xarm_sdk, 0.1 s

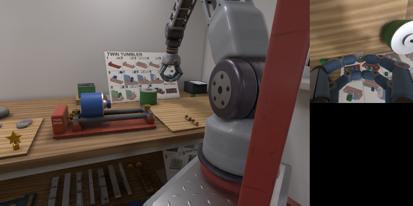R 771 -410 124, 13 -12 -98, 64 77 -1, 16, tips 18 -17 131, 18 15 131, -18 7 130, -18 -6 130. Base. Camera 205 420 290, 60 -75 -28, -78 -63 3
arm.set_servo_cartesian([770.5, -410.2, 124.0, -179.6, 10.3, 140.0])
arm.set_gripper_position(107)
arm.move_thumb(18.1, -17.4, 131.0)
arm.move_index(18.4, 14.6, 131.3)
arm.move_middle(-18.4, 6.5, 130.2)
arm.move_ring(-18.4, -6.2, 130.0)
base.move(0.0, 0.0, 0.0)

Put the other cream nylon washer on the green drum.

arm.set_servo_cartesian([805.8, -359.5, 128.7, -179.9, 10.0, 140.0])
arm.set_gripper_position(10)
arm.move_thumb(18.2, -14.1, 129.4)
arm.move_index(18.4, 9.6, 129.0)
arm.move_middle(-18.4, 3.8, 128.9)
arm.move_ring(-18.4, -3.0, 128.2)
